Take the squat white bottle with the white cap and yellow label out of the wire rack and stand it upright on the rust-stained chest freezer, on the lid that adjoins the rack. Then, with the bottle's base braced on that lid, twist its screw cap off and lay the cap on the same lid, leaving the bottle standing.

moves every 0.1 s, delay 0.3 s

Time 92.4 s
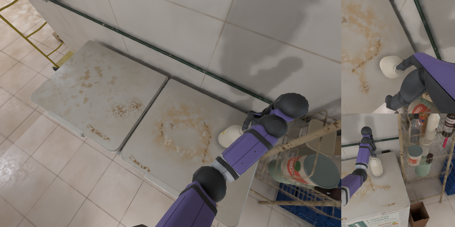C569 R584647286497581441515559579074t515505622i524590623m507598623r491531578l482532570e528615238

R499501500501510500500
R498501500502520501500
R497501501502532501500
R497501502503542502500
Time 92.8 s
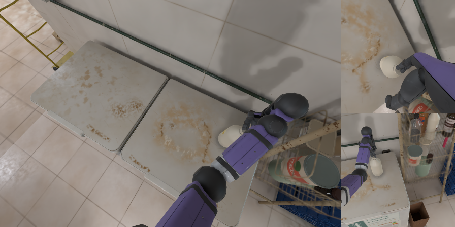C569 R584647286493581441519559579071t515505622i524590623m506590623r491531578l482532570e528615238

R497501504503548502500
R497502505503552502500
R498501507503553502500
R498501507503553501500
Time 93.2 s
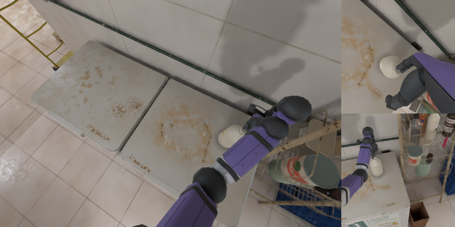C569 R582648287467582453551557564070t515505622i524590623m506590623r491531578l482532570e528615237

R499500508502552501500
R500500509501551501500
R501500509502551501500
R503499509502551501500
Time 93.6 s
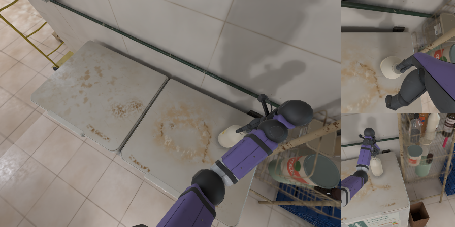C569 R580648292443582492581557515070t515505622i524590623m506590623r491531578l482532570e527617236

R504500508502552501500
R506499508501552501500
R506501506501551501500
R507500505501549501500
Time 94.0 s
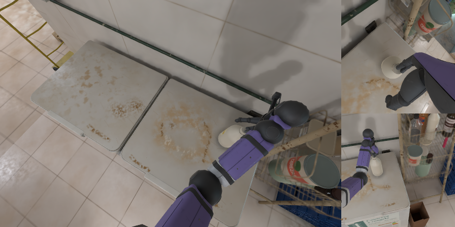C569 R582647297454580538566560454070t515505622i524590623m506590623r491531578l482532570e526619236

R508500503502546501500
R507499502502539501500
R506500501501529500500
R503500500500518500500
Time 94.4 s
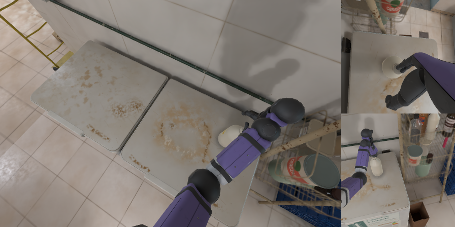C569 R585648300484579559527561425070t515505622i524590623m506590623r491531578l482532570e525619236

R502500500500508500500
hold
hold
hold
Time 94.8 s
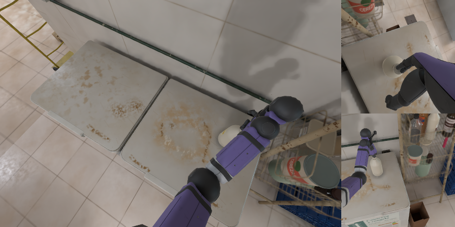C569 R588648300506578562498562422070t515505622i524590623m506590623r491531578l482532570e525618237

R499502499
R499505499
R499506499
R500506499
hold
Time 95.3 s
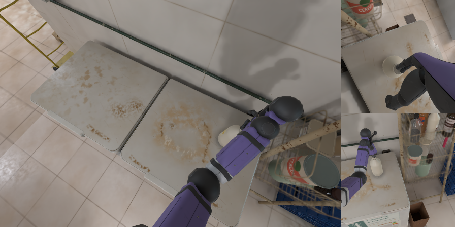C569 R588648300506578562498562422070t515505622i524590623m506590623r491531578l482532570e525618237

hold
Rm500503500
hold
R499504500
